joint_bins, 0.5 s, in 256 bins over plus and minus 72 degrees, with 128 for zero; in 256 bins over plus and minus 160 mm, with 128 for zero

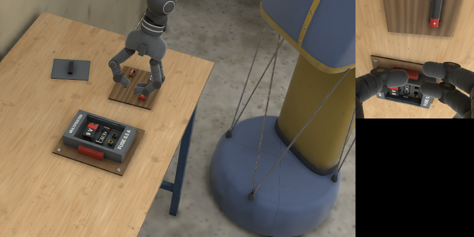R joints 114 25 -113 117 -62 -7 48, 745 -2 96, 35 12 -93, -65 74 -15, 17, tips 0 -20 159, 15 20 160, -15 19 160. Torso joints 587. Base. Camera 1354 1005 1243, -42 -54 -73, -85 52 10

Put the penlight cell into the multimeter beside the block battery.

127 130 126 133 124 140 129 28 128 128 128 128 128 128 128 128 128 128 128 128 128
